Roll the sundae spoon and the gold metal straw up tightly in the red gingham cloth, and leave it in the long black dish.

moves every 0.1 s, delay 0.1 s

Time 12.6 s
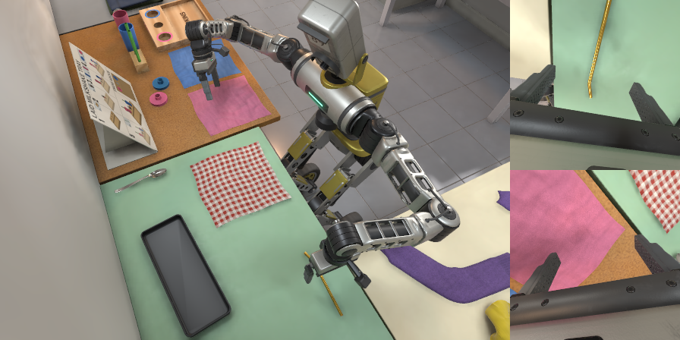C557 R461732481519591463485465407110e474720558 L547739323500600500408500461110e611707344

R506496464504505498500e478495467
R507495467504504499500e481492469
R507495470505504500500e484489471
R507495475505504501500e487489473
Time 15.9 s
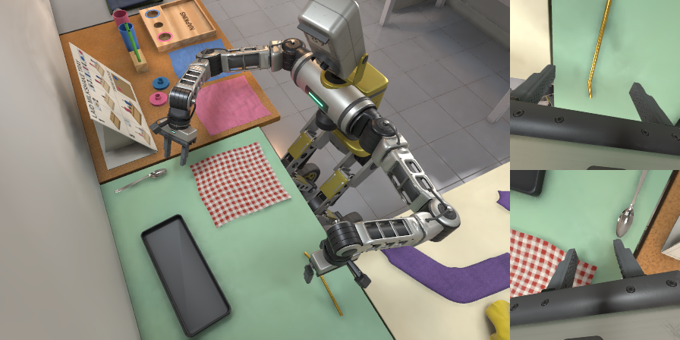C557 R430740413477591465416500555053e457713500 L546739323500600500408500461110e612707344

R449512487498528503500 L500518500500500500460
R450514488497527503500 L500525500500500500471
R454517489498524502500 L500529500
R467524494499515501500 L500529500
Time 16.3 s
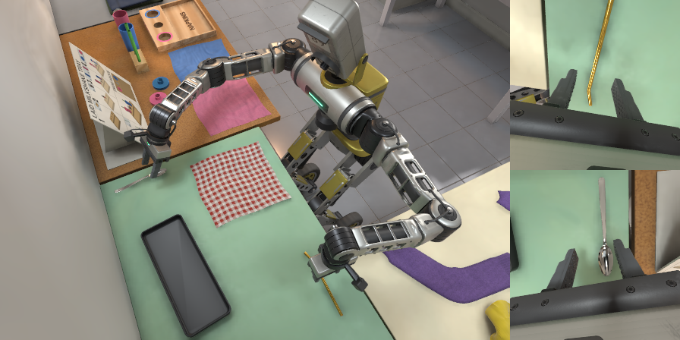C557 R409745407462589475446500584053e460711486 L547748323500600500408500461052e613708345

R480531499499506501500 L500527500
R490529502 L500522500
R496521500 L500516500
R499510500 L501509500
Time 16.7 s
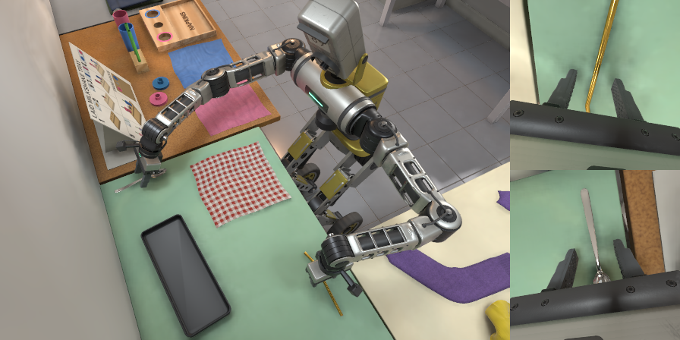C557 R401757406459589478454501589053e464715477 L546758323500600500408500461052e615710345

hold
hold
R500501501500501500473 L500501500500500500474
R499500501500502500460 L499500500500500500460
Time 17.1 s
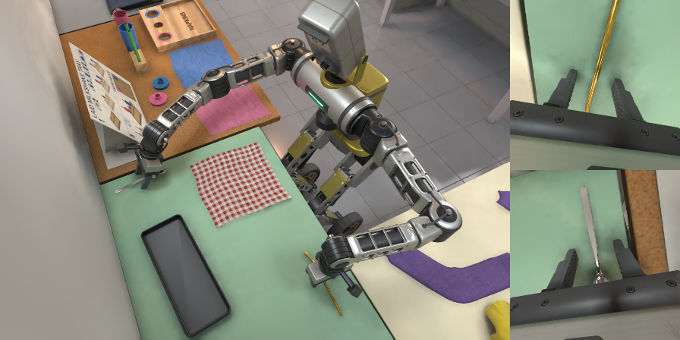C557 R401758406459588478454500589053e464716477 L547759323500600500408500461052e615711345

R500499500500501500460 L499500499500500500460
R501500498500500500484 L500500499500500500460
hold
L500500500500500500460
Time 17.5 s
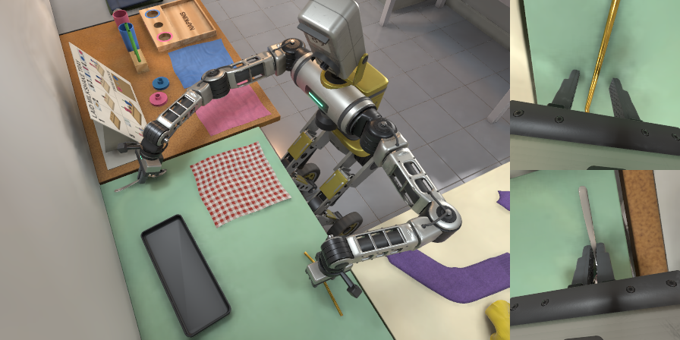C557 R401758406458588479455500589007e464716477 L547759323500600500408500461030e615711345

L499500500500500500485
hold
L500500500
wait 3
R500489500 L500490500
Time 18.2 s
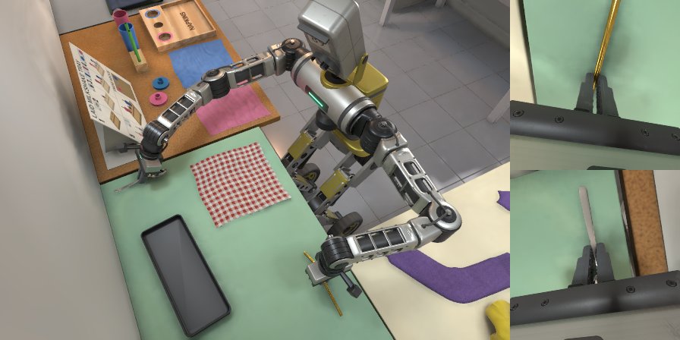C557 R401758406458588479455500589007e464716477 L546759323500600500408500461007e615711345

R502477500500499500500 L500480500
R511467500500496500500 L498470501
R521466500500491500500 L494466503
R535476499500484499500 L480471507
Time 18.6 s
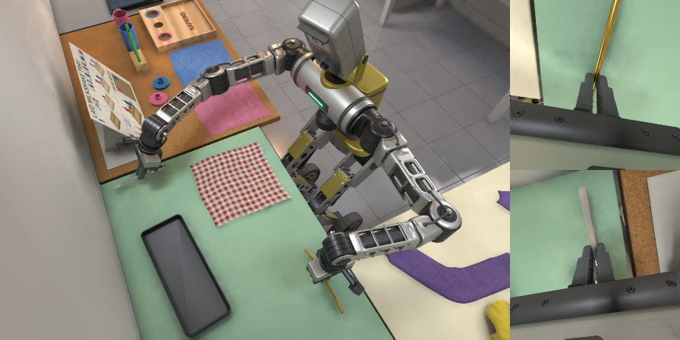C557 R402750406458588478453500588007e463712479 L546752323500600500408500461008e614710345

R545490498500479499500 L467480512e468489493
R547499498500477500500 L459487514500499499500
R544501498500477500500 L457489515
R540502496500477499500 L456491516
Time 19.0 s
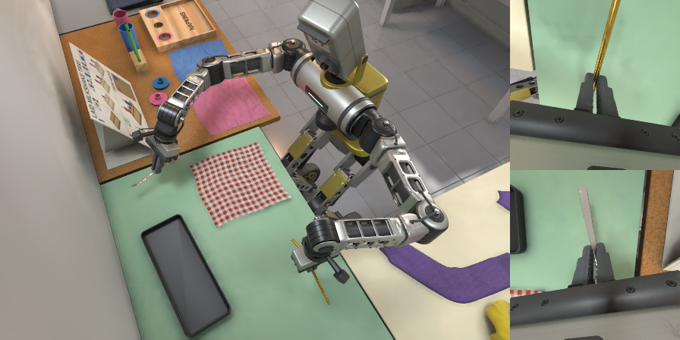C557 R417743406465588469434500575007e459713491 L536742326500600500408500461007e601706342

R537503496501477499500 L456492516500499501500
R537504496501476499500 L458492515
R536503497500476499500 L462493513
R536502497500477499500 L471494510
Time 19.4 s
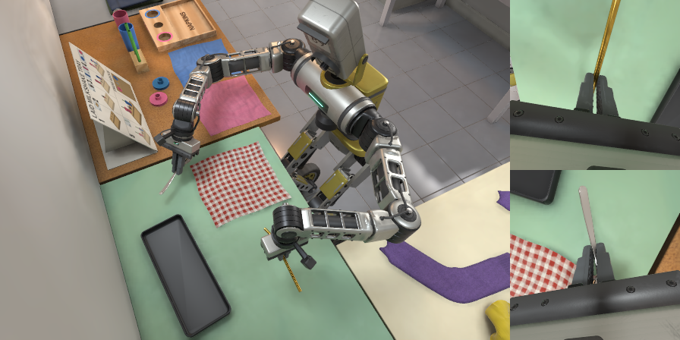C557 R436744405479588458410500544007e458716496 L515738334501600500409501459007e584703342

R537502497500477500500 L481496507
R537502497500477500500 L490498503
R536503498500477499500
R536503498500477499500
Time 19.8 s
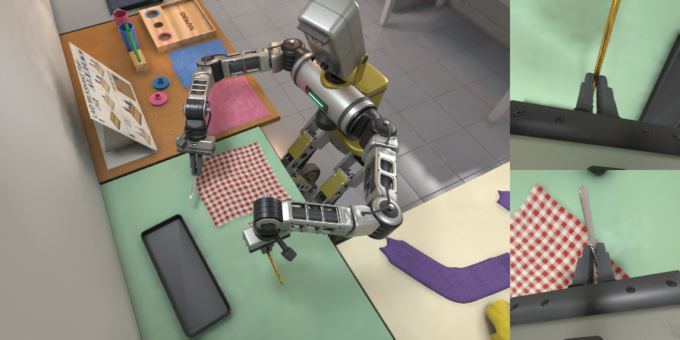C557 R452745403495588453401500510007e458718498 L506736337500600500409500459007e574701344

R536502498500477500500
R536503499500477500500
R534507499500479500500
R525516499500484500500
